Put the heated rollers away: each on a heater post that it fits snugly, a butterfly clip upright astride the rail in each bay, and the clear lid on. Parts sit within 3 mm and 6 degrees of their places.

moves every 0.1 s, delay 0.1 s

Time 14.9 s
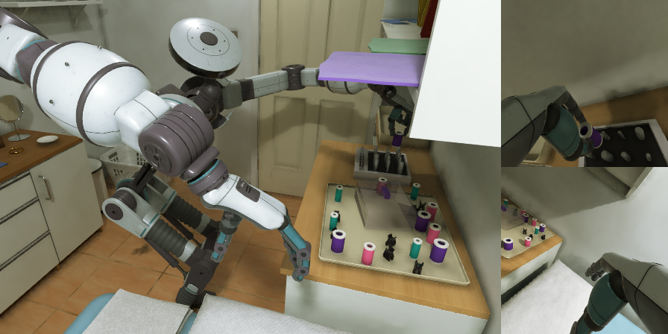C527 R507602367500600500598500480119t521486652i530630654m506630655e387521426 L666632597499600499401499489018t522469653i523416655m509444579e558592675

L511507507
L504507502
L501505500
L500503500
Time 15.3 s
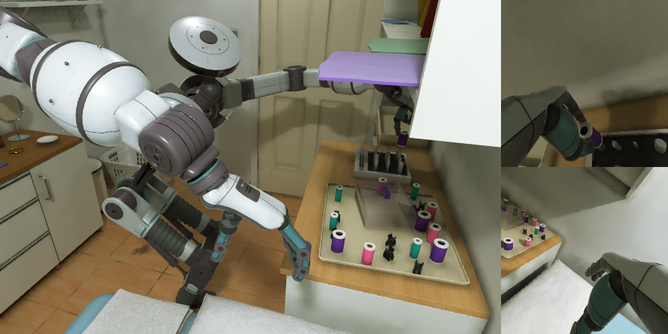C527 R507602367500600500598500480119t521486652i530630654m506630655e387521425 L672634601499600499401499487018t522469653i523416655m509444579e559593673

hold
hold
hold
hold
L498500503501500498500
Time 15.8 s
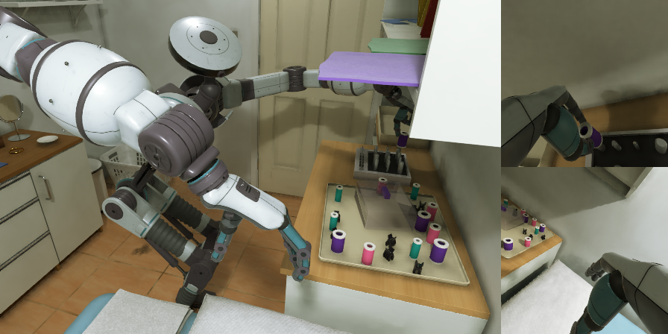C527 R507602367500600500598500480119t521486652i530630654m506630655e387521425 L672635601500600499401500487018t522469653i523416655m509444579e559593673

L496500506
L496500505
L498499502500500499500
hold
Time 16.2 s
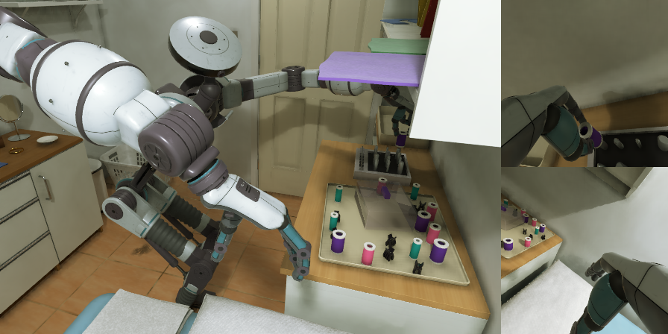C527 R507602367500600500598500480119t521486652i530630654m506630655e387521425 L671635603502600500401502487018t522469653i523416655m509444579e558593675

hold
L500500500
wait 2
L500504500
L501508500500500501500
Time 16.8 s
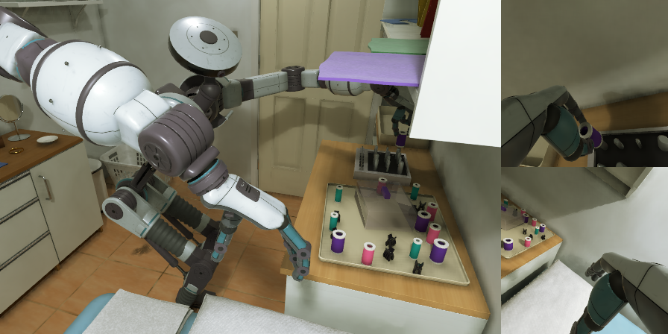C527 R507602367500600500598500480119t521486652i530630654m506630655e387521425 L671635603502600500401502487018t522469653i523416655m509444579e558593675

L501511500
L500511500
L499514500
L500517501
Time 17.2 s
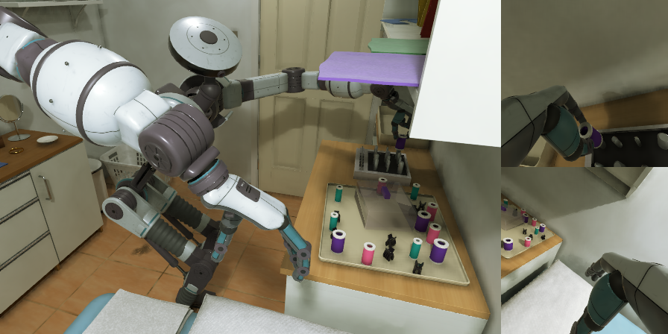C527 R507602367500600500598500480119t521486652i530630654m506630655e387521425 L671639603501600501401501487018t522469653i523416655m509444579e558595675

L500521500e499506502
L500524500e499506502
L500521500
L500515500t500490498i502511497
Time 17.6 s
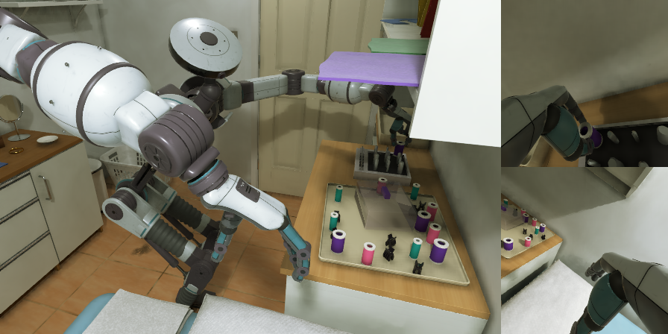C527 R507602367500600500598500480119t521486652i530630654m506630655e387522426 L671648603501600501401501487018t522469653i523416655m509444579e558597676

L500508500t500497499i501504499
L500504500t500501500i500499500
hold
Li499499500
Lt500501500
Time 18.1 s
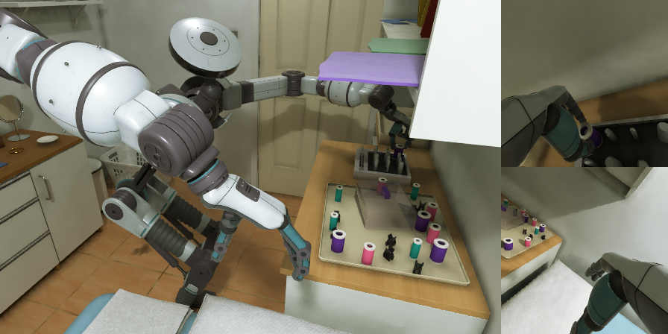C527 R507602367500600500598500480119t521486652i530630654m506630655e387522426 L671651603501600501401501487021t521471653i523415655m509444579e558599676

Lt500503500i499497500
Lt500505500i499494500m500501504
Lm500500507
Lt500501500i500498500m500500507
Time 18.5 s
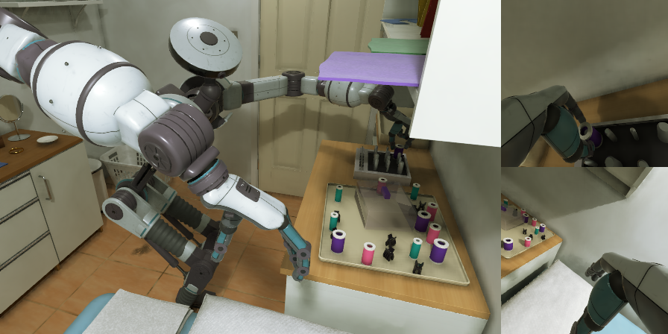C527 R507602367500600500598500480119t521486652i530630654m506630655e387522426 L671651603501600501401501487025t521473653i522412655m509444580e558599676

L499497499m500500507
L498486497i500501500m500501506
L494476491m500500503
L486471476m500500502e503487495
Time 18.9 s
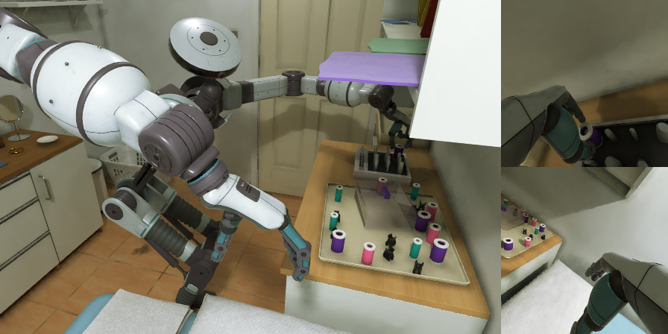C527 R507602367500600500598500480119t521486652i530630654m506630655e387522426 L671648602501600500401502487027t521475653i522409655m509445590e558598676

L477476462500501500500m500500502e506487491
L471482452500502500500e508490488
L469490450500502501500e510493485
L469494449m500500501
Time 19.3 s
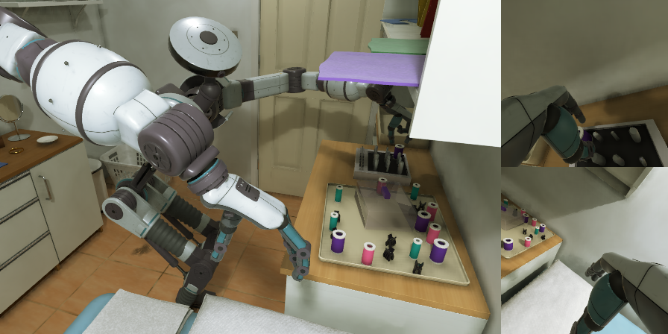C527 R507602367500600500598500480119t521486652i530630654m506630655e387521425 L663639589502600500401502489026t521474653i522410655m509446592e559594673

L469497450500502501500
L469499449e513497479
L469500449500502501500e514495476
L468501448e515497473
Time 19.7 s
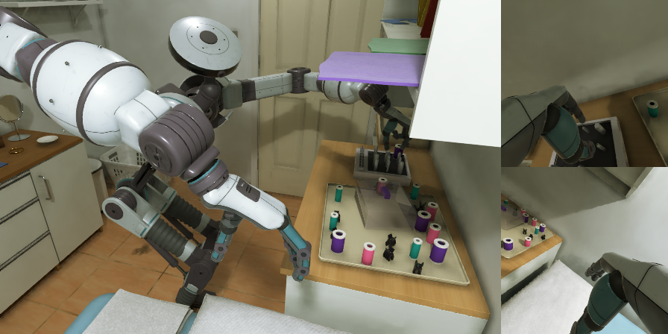C527 R507602367500600500598500480119t521486652i530630654m506630655e387521425 L650638569502600500400502491026t521474653i522410655m509446593e564593666

L468503449500502501500e515501472
L469507450e515501470
L472511454500501501500e514502470
L478517464500501501500e511506475
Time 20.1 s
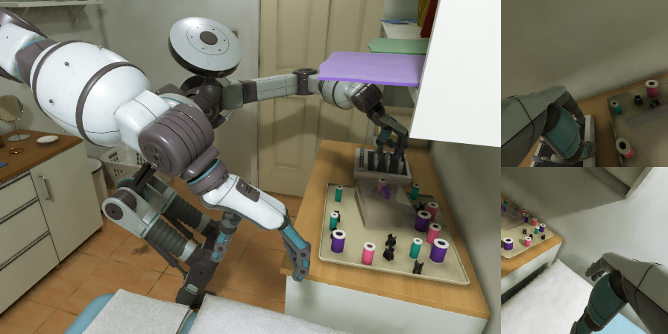C527 R507602367500600500598500480119t521486652i530630654m506630655e387521426 L638639548501600500400501493026t521474653i522410655m509446593e570593655

L485522476500501501500e507509484
L493521489
L498517497
hold
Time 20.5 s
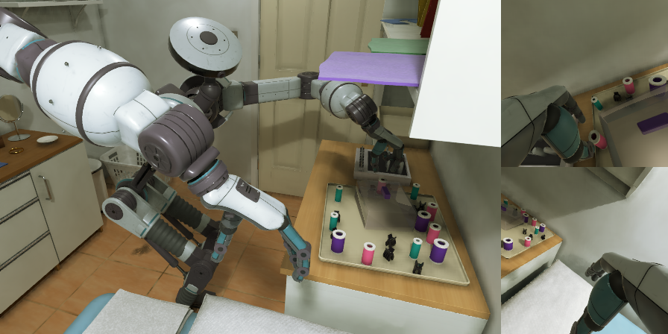C527 R507602367500600500598500480119t521486652i530630654m506630655e387521426 L631646537500600500400500494026t521474653i522410655m509446593e573595647

hold
L500500500
hold
hold
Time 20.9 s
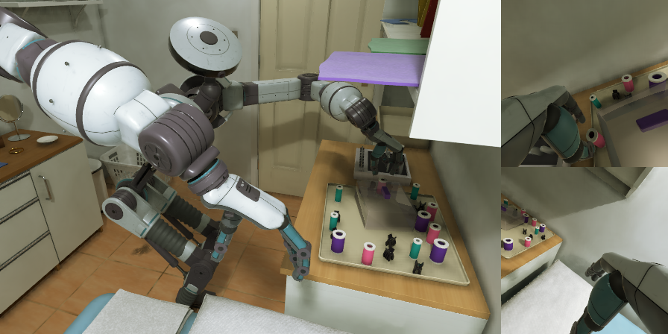C527 R507602367500600500598500480119t521486652i530630654m506630655e387521426 L631648537500600500400500494026t521474653i522410655m509446593e573597647

hold
L501510500
L501520499t500498500i500503500
L501524499t500495500i501506500
L501518499i501506500
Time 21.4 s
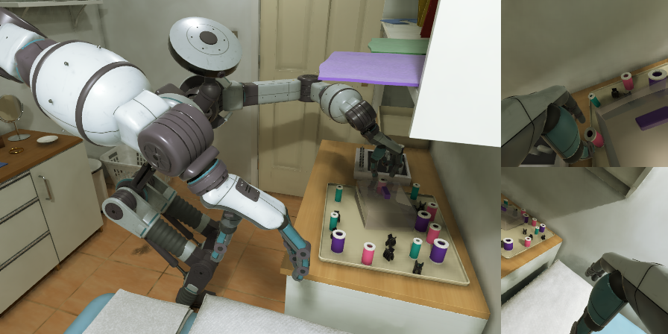C527 R507602367500600500598500480119t521486652i530630654m506630655e387521426 L631652537500600500400500494026t521474653i522410655m509446593e573599647

L500510499t500496500i501506500
Lt500496500i500506500e500498500
Lt500496500i500506500
Lt500496500i501506500
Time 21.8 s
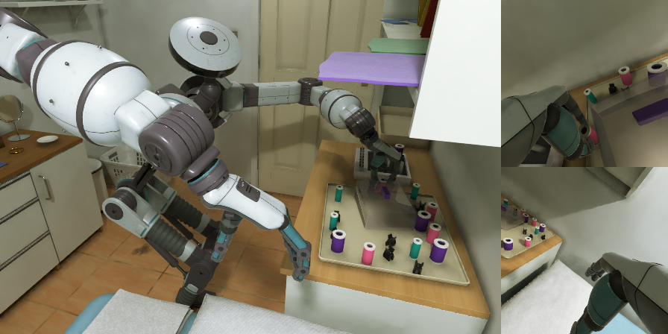C527 R507602367500600500598500480119t521486652i530630654m506630655e387521426 L631657537500600500400500494015t521468653i523419655m509446593e573600647

Lt500498499i500504499
Lt500493498i501508497m500500497
Lt501487497i502513496m500501496
Lt501485497i502513496
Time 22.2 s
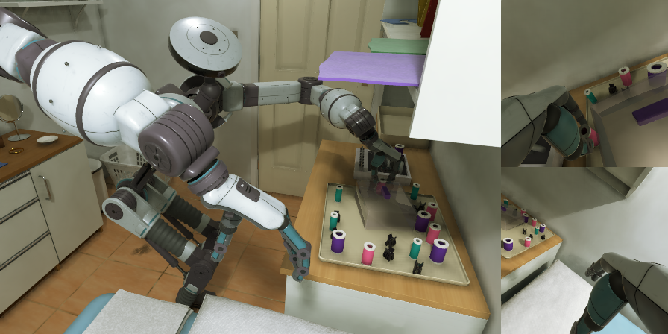C527 R507602367500600500598500480119t521486652i530630654m506630655e387521426 L631657537500600500400500494014t521468653i523421655m509445592e573600647

Lt502485497m500500496
L500493501m500500496
L500481501m500500496
L503467505500499500500m500500496
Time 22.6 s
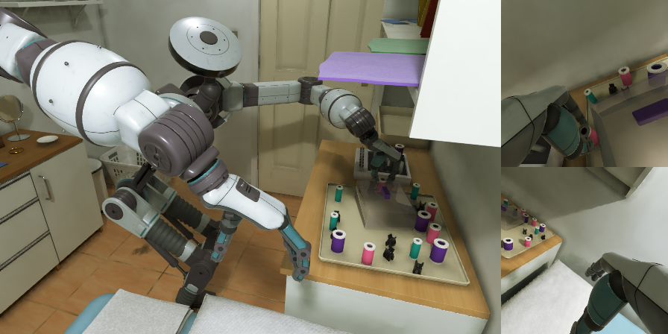C527 R507602367500600500598500480119t521486652i530630654m506630655e387521426 L631657537500600500400500494013t521467653i523422655m509446587e573600647

L509456513500498500500e497479507
L517454524500497500500m500500496e494476513
L524461535501496500500
L529474543501496500500m500499497
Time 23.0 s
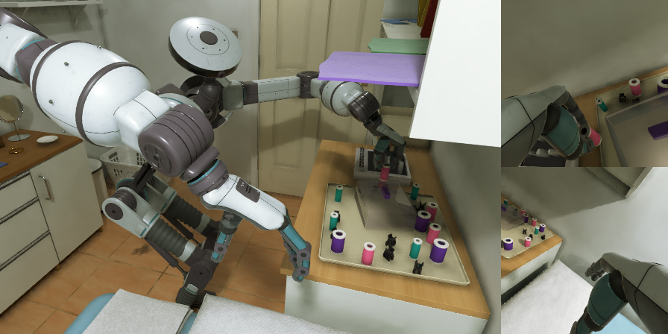C527 R507602367500600500598500480119t521486652i530630654m506630655e387521425 L636639543500600500400500491013t521467653i523422655m509446581e571591652

L533484548500496500500e488495525
L534492550500496500500e488497524
L534495550500495499500e489498521
L534498550500495499500e489501520
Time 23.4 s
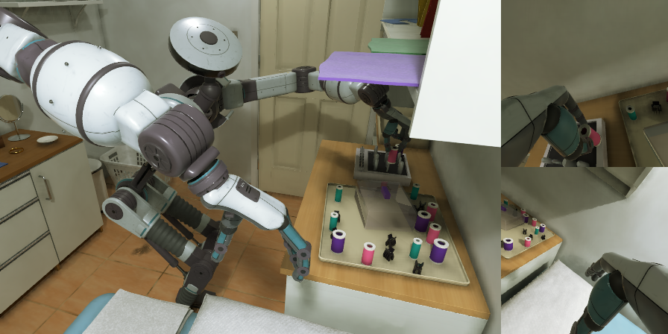C527 R507602367500600500598500480119t521486652i530630654m506630655e387521425 L649633563500600500401500485013t521467653i523422655m509445579e567590661

L534500550500496499500e490503518
L533501548500496499500e492503514
L530502544501496499500e492503513
L524502535e495501508
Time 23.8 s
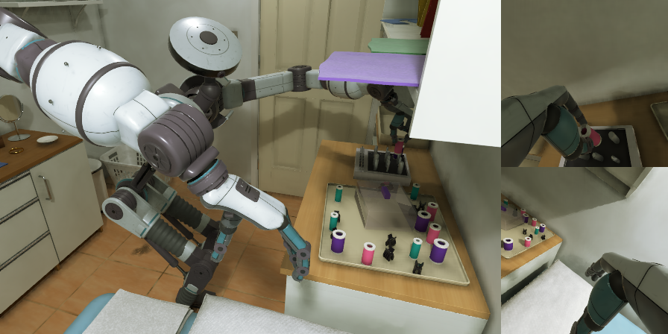C527 R507602367500600500598500480119t521486652i530630654m506630655e387521425 L661633580500600500402500480013t521467653i523422655m509445579e564591666

L516505524
L509505512500499499500
L503507505
L500505501
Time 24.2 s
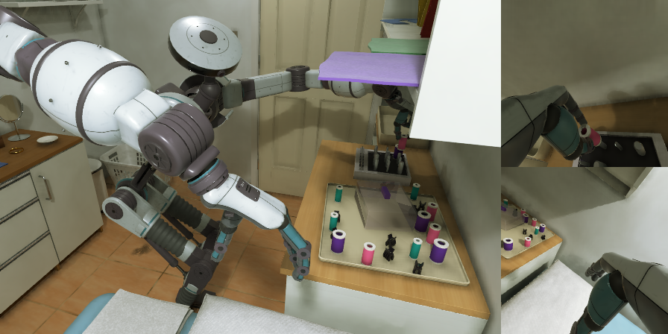C527 R507602367500600500598500480119t521486652i530630654m506630655e387521425 L668634591501600501403501478013t521467653i523422655m509445579e562592668

hold
hold
hold
hold
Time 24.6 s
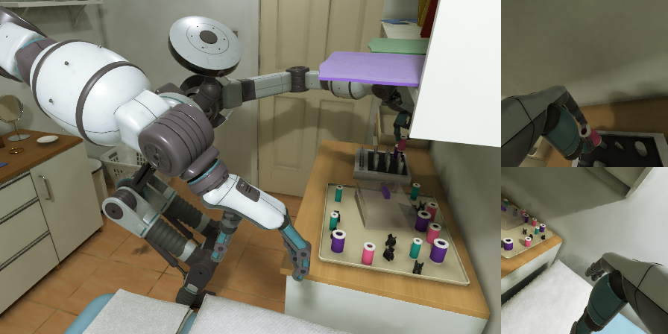C527 R507602367500600500598500480119t521486652i530630654m506630655e387521425 L668636591501600501403501477013t521467653i523422655m509445579e562592669

hold
L500505499500500501500
L500510499500500502500
L500514500
L500515500t503486497m500499499
L500521500
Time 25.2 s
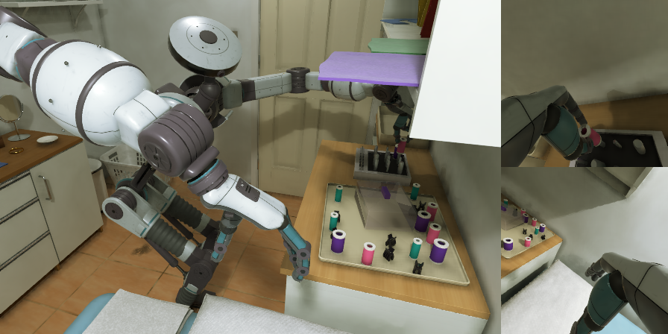C527 R507602367500600500598500480119t521486652i530630654m506630655e387521425 L668639591500600501403500477013t521467653i523422655m509445579e563594668

L500526500e500509501
L500525501e500508501
L500520500t501489498i501509498e499506502
L500510500499500500500t500496499i500503499
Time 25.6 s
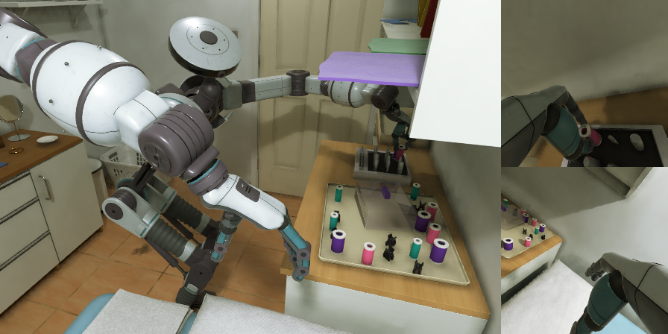C527 R507602367500600500598500480119t521486652i530630654m506630655e387521426 L668649591499600501403500477014t522467653i523422655m509444578e562598669

L500505500t500501500i500499500
hold
Lt500501500
Lt500501500i500499500
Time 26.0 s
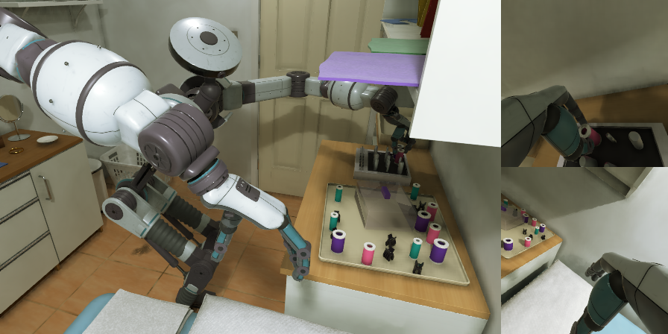C527 R507602367500600500598500480119t521486652i530630654m506630655e387521426 L668651591499600500403499477016t522469653i523420655m509444578e562598669

Lt501503500i500497500
Lt500505500i499496500
Lt500503500i499496500m500501502
Lt499500500i500497500m500501507
L500498499t500498500i500498500m500500507
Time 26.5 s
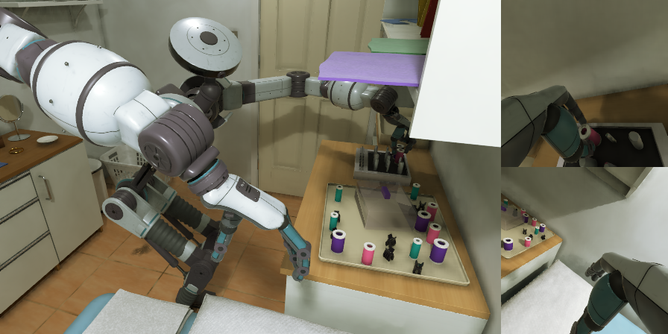C527 R507602367500600500598500480119t521486652i530630654m506630655e387521426 L668651591499600500403499477022t522473653i522415655m509445580e562598669

L499491495m500500507
L498483487m500500507
L495481471m500500503
L494485456m500500503e515492474
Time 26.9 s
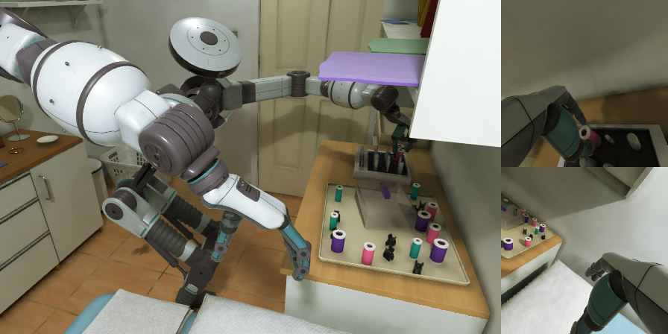C527 R507602367500600500598500480119t521486652i530630654m506630655e387521426 L668648589499600500403499477021t522471653i523414655m509445588e563597668

L493490446e518493467
L493494445m500500502e517494466
L492498445m500500502e516497465
L491499445e516498462
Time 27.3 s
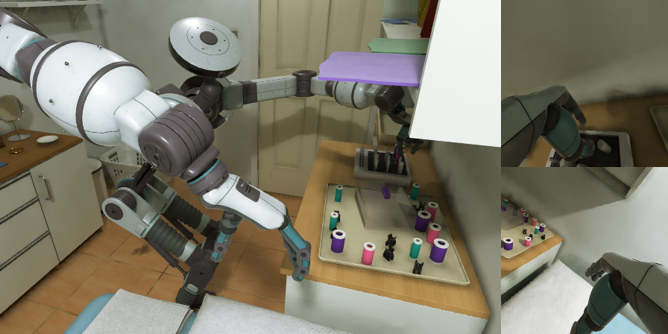C527 R507602367500600500598500480119t521486652i530630654m506630655e387521426 L665643567499600500403499477021t522471653i523414655m509445592e571594652

L491500445e515499461
L491501444500500499500e514499460
L492502445e513500458
L492502447e511500459
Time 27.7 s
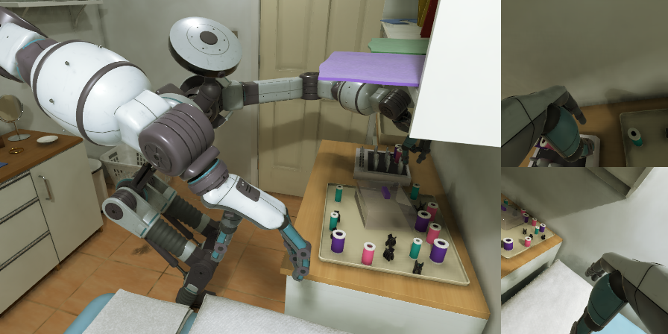C527 R507602367500600500598500480119t521486652i530630654m506630655e387521426 L662643548500600500403500477021t522471653i523414655m509445593e576594640

L493506455e509502463
L495510466e506504472
L498513481
L500512494
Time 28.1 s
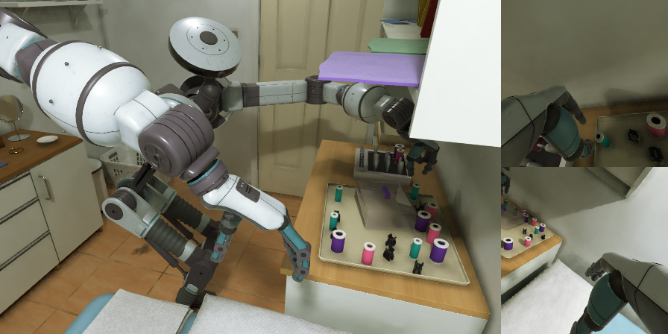C527 R507602367500600500598500480119t521486652i530630654m506630655e387521426 L659645529500600500403500477021t522471653i523414655m509445593e579595625

L500508500
hold
L499500500
hold
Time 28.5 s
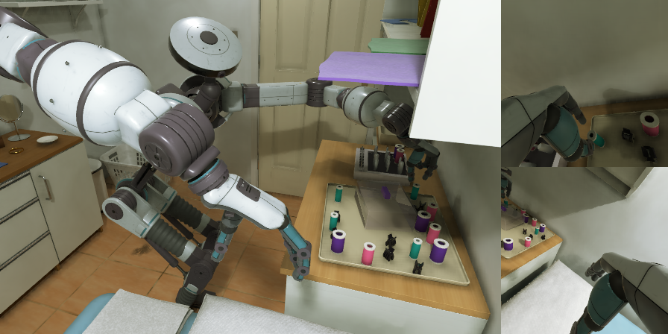C527 R507602367500600500598500480119t521486652i530630654m506630655e387521426 L659649527500600500403500477021t522471653i523414655m509445593e579596624

hold
hold
L501510500500499500500
L501520499t500498500i500502500
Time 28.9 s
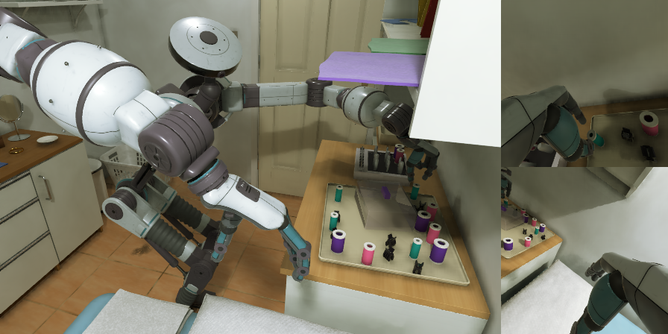C527 R507602367500600500598500480119t521486652i530630654m506630655e387521426 L659649527500600500403500477021t522471653i523414655m509445593e579597624

L500524499t499495500i500505500
L500518499i500505500
L500510500t500495500i501506500
Lt500496500i500505500e500499500
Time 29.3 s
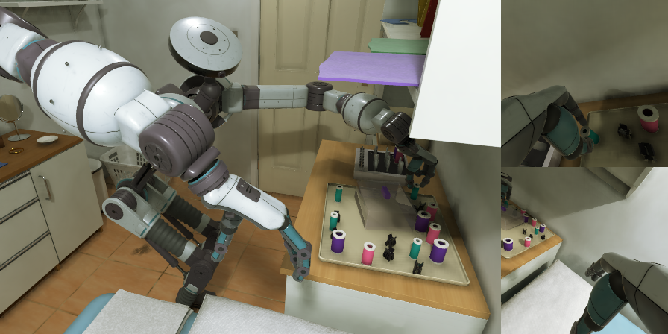C527 R507602367500600500598500480119t521486652i530630654m506630655e387521425 L659657527500600500403500476014t521466653i523418655m509445593e579601624

Lt500496500i500505500
Lt500496500i501505500
Lt500498499i500503499
Lt501493498i501508498m500501498
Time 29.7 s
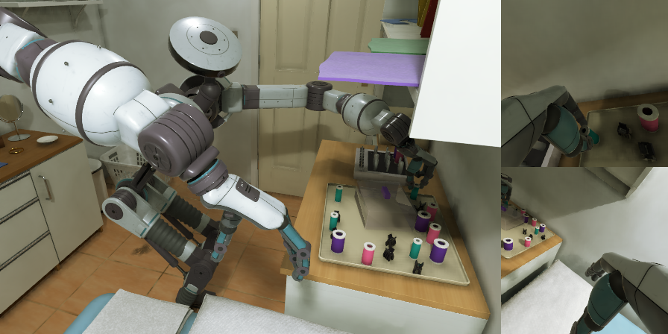C527 R507602367500600500598500480119t521486652i530630654m506630655e387521426 L659657527500600500403500476009t521464654i523423655m509445593e579601624

Lt501487496i502512496m500501496
Lt501486496i502513496
Lt501486497i502514496m500500496
L500493500m500500496
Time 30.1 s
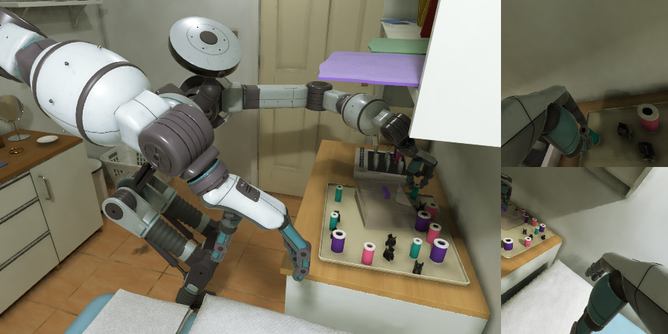C527 R507602367500600500598500480119t521486652i530630654m506630655e387521425 L659657527500600500403500476007t521462653i524424655m509446589e579601624

L500481501m500500496
L500466505m500500496
L501454514e497477513
L503453527t502486496m500500496e495476522
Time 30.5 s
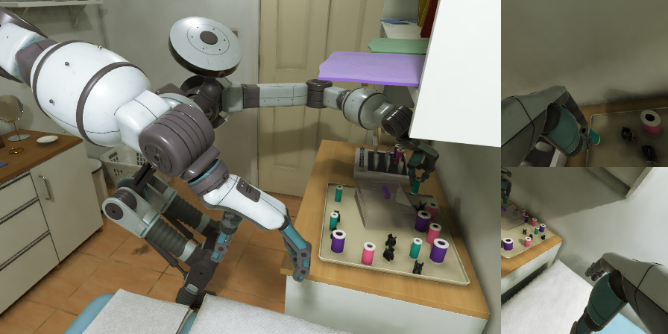C527 R507602367500600500598500480119t521486652i530630654m506630655e387521426 L659646529500600500403500476007t521462653i524424655m509446583e579595626

L504460542e492479532
L505473552m500499497e488489542
L507483558500501500500e486495546
L507494560e484500547
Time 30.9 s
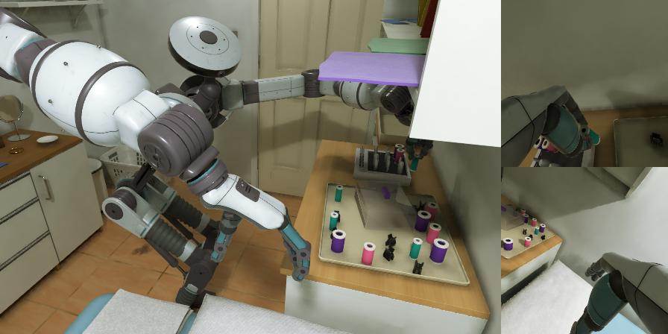C527 R507602367500600500598500480119t521486652i530630654m506630655e387521425 L661633548501600500403501477007t521462653i524424655m509445580e575590641

L507498561e483501545
L506500558501500500500e482502542
L505501553e484503535
L504502542e486503528
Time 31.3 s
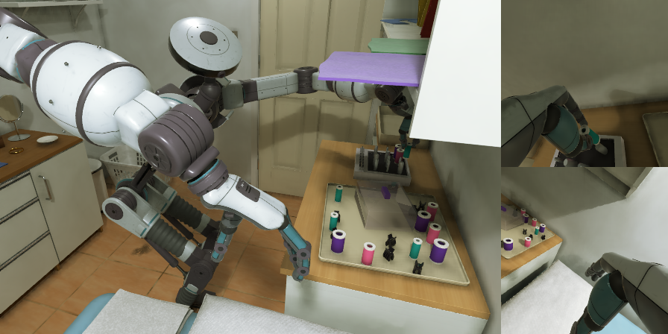C527 R507602367500600500598500480119t521486652i530630654m506630655e387521425 L663633569501600501403501477007t521462653i524424655m509445580e570590654

L503504529e490503519
L502506515e493503512
L501507506
L500506500
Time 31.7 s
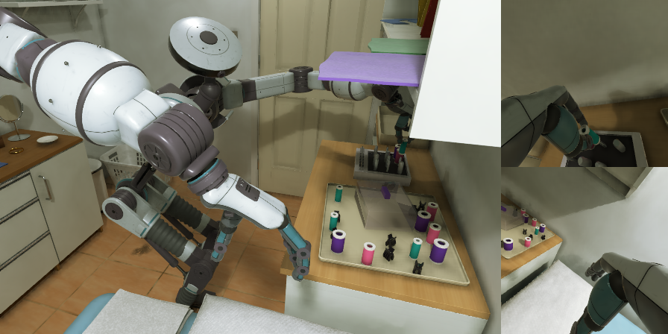C527 R507602367500600500598500480119t521486652i530630654m506630655e387521425 L664634580501600501403501477007t521462653i524424655m509445580e566591663

hold
hold
hold
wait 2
L500505501500500499500
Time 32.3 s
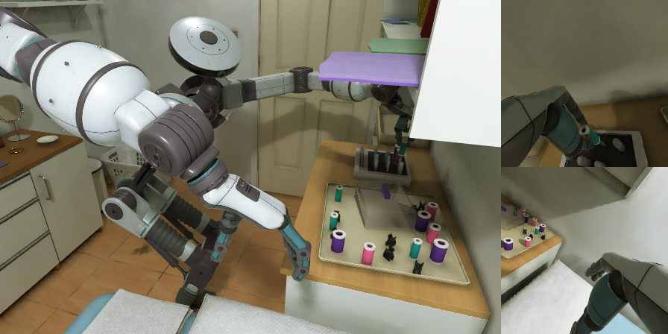C527 R507602367500600500598500480119t521486652i530630654m506630655e387521426 L664636580501600501403501477007t521462653i524424655m509445580e566592663

L500510501500500498500
L500514501
L500515500
L500521500
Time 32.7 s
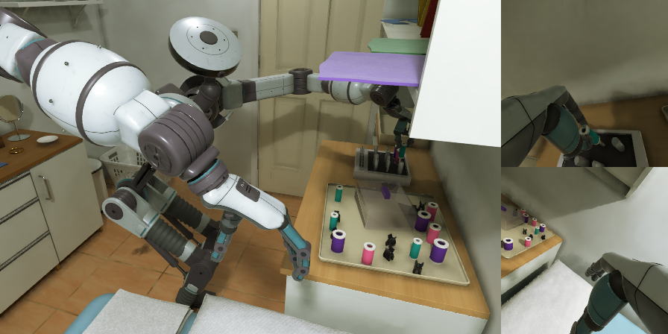C527 R507602367500600500598500480119t521486652i530630654m506630655e387521426 L664640580503600501403503477007t521462653i524423655m509445580e565594664

L500527500e499509502
L500525500
L500519500t502490498i502511497m500499499
L500511500t500497499i500504499m500500499
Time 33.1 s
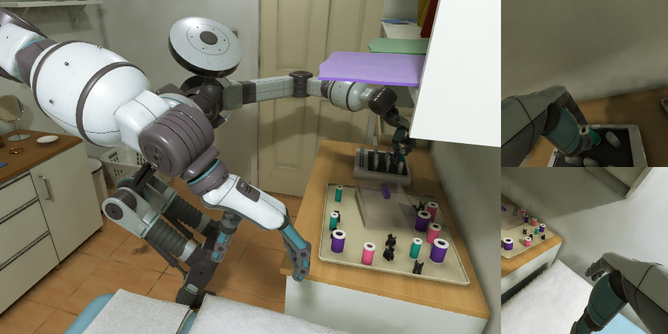C527 R507602367500600500598500480119t521486652i530630654m506630655e387521426 L664649580502600501403503477007t521462653i524424655m509445580e565597664

Lt499500500i500499500m500501500
Lt500501500m500501501
Li500499500
Lt500501500i500499500
Lt500503500i499497500
L500501500t500505500i499494500m500500502
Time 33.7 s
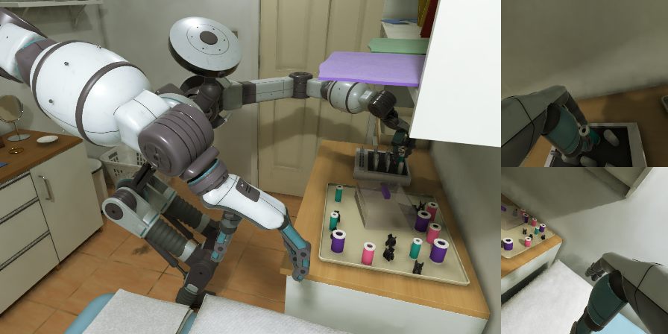C527 R507602367500600500598500480119t521486652i530630654m506630655e387521426 L664651580503600501403503477011t521464653i523421655m509445580e565599664

Li499496500m500503505
Lt500501500m500501508
Lm500500504
Lt500499500m500500503
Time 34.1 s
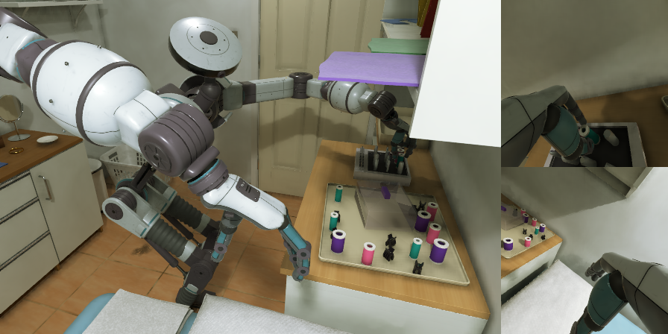C527 R507602367500600500598500480119t521486652i530630654m506630655e387521426 L664651580503600501403503477016t521468653i523417655m509447586e565599664

Lm499500503
hold
Lm500500503
Lm500500503
L500495498t500502500i500498500m500499502
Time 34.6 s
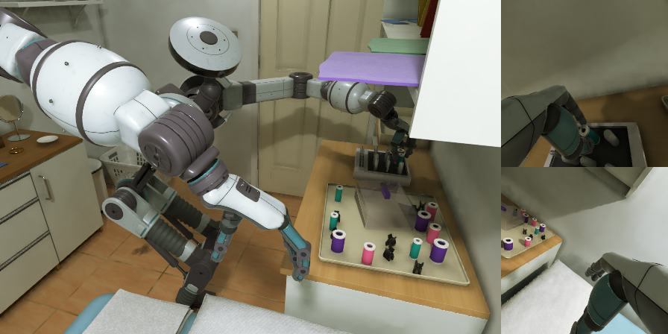C527 R507602367500600500598500480119t521486652i530630654m506630655e387521426 L664651580503600501403503477015t521468653i523416655m508447590e565599664

L499485494t500505500i499495500m500499502
L497477482500503500500t500509500i499492499
L494476464500507500500t500508500i499492499m500499501e509488483
L491482450500510500500e513489475
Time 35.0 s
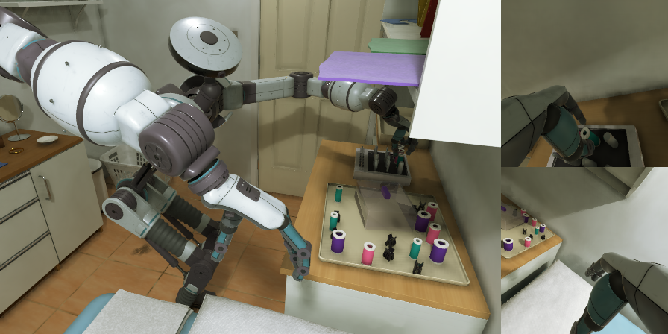C527 R507602367500600500598500480119t521486652i530630654m506630655e387521426 L664645575503600501402503480026t521474654i522410655m509446593e567596661

L490488443500511500500e515492470
L490494442500511500500e515497468
L491496442500510501500e514499467
L491497442499510501500e513499466
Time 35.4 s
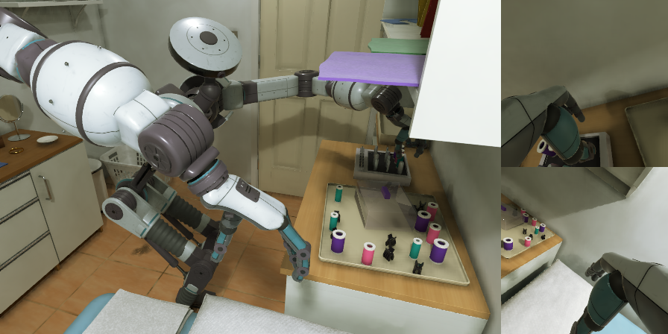C527 R507602367500600500598500480119t521486652i530630654m506630655e387521426 L660641556503600501400503493031t521477653i521406654m509446593e571594652

L490499441499511500500e512500466
L490500441499511500500e511500465
L490501442500511500500e511500461
L491500442500511500500e509500462
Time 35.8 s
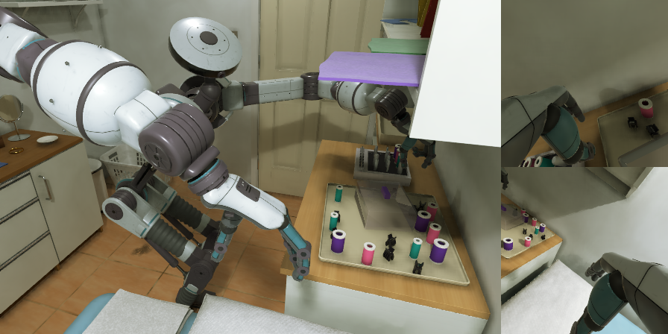C527 R507602367500600500598500480119t521486652i530630654m506630655e387521426 L656640532502600500400502508031t521477653i521406654m509446593e576594637

L490500442500511500500e508500460
L490501442499510500500e507501459
L490499441499510500500e505501459
L490501442500511500500e504502457
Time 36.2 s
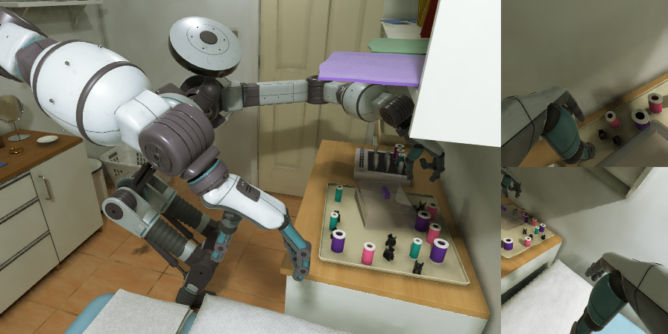C527 R507602367500600500598500480119t521486652i530630654m506630655e387521425 L652640505501600500403501524031t521477653i521406654m509446593e580593616

L490500442500511500500e503501454
L490500442499511500500e501501455
L490500442499511500500e499501454
L490501442499511500500e497502453
